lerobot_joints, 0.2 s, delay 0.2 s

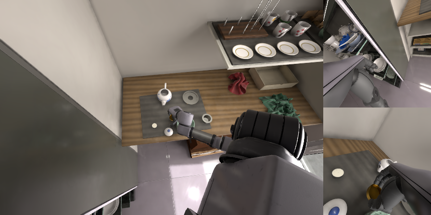R joints -27 15 99 -17 -44 54, 309 -406 118, 1 0 -100, 83 -56 0, 39, tips 15 18 124, 23 71 125, 5 73 125, -12 43 56, -28 40 51. L joints -53 2 115 1 -30 2, 130 281 111, -9 0 -100, -100 0 9, 96, tips 15 12 123, 26 -105 124, 5 -106 125, -16 -106 122, -40 -102 103. Torso joints 745. Base. Head -60 63. Camera 192 -54 988, 23 -39 -89, -86 -51 0
{"right_j1.pos": -26.8, "right_j2.pos": 14.8, "right_j3.pos": 98.6, "right_j4.pos": -16.8, "right_j5.pos": -44.4, "right_j6.pos": 53.9, "right_grip.pos": 41, "right_thumb_x.pos": 15.2, "right_thumb_y.pos": 18.0, "right_thumb_z.pos": 124.3, "right_index_x.pos": 22.7, "right_index_y.pos": 71.4, "right_index_z.pos": 125.3, "right_middle_x.pos": 5.0, "right_middle_y.pos": 72.5, "right_middle_z.pos": 125.2, "right_ring_x.pos": -11.8, "right_ring_y.pos": 43.3, "right_ring_z.pos": 55.5, "right_little_x.pos": -27.7, "right_little_y.pos": 40.0, "right_little_z.pos": 50.6, "left_j1.pos": -52.9, "left_j2.pos": 2.5, "left_j3.pos": 114.6, "left_j4.pos": 0.7, "left_j5.pos": -29.7, "left_j6.pos": 1.8, "left_grip.pos": 100, "left_thumb_x.pos": 15.0, "left_thumb_y.pos": 12.0, "left_thumb_z.pos": 123.1, "left_index_x.pos": 25.9, "left_index_y.pos": -105.5, "left_index_z.pos": 124.4, "left_middle_x.pos": 5.0, "left_middle_y.pos": -106.2, "left_middle_z.pos": 125.3, "left_ring_x.pos": -16.1, "left_ring_y.pos": -106.3, "left_ring_z.pos": 121.7, "left_little_x.pos": -39.7, "left_little_y.pos": -102.0, "left_little_z.pos": 103.2, "t1.pos": 745.4, "forward.pos": 0.0, "left.pos": 0.0, "turn_left.pos": 0.0, "pan.pos": -59.6, "tilt.pos": 63.2}

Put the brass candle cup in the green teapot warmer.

{"right_j1.pos": -40.3, "right_j2.pos": 19.0, "right_j3.pos": 101.5, "right_j4.pos": -25.0, "right_j5.pos": -41.0, "right_j6.pos": 73.9, "right_grip.pos": 25, "right_thumb_x.pos": 16.3, "right_thumb_y.pos": 32.8, "right_thumb_z.pos": 122.3, "right_index_x.pos": 21.7, "right_index_y.pos": 63.6, "right_index_z.pos": 123.6, "right_middle_x.pos": 5.0, "right_middle_y.pos": 66.5, "right_middle_z.pos": 123.5, "right_ring_x.pos": -11.6, "right_ring_y.pos": 42.8, "right_ring_z.pos": 55.8, "right_little_x.pos": -27.5, "right_little_y.pos": 39.9, "right_little_z.pos": 50.9, "left_j1.pos": -52.9, "left_j2.pos": 2.4, "left_j3.pos": 114.6, "left_j4.pos": 0.6, "left_j5.pos": -29.7, "left_j6.pos": 1.9, "left_grip.pos": 100, "left_thumb_x.pos": 15.0, "left_thumb_y.pos": 12.0, "left_thumb_z.pos": 123.1, "left_index_x.pos": 25.9, "left_index_y.pos": -105.4, "left_index_z.pos": 124.4, "left_middle_x.pos": 5.0, "left_middle_y.pos": -106.2, "left_middle_z.pos": 125.3, "left_ring_x.pos": -16.1, "left_ring_y.pos": -106.3, "left_ring_z.pos": 121.7, "left_little_x.pos": -39.7, "left_little_y.pos": -102.0, "left_little_z.pos": 103.2, "t1.pos": 745.4, "forward.pos": -0.1, "left.pos": -0.1, "turn_left.pos": 0.0, "pan.pos": -59.4, "tilt.pos": 63.2}
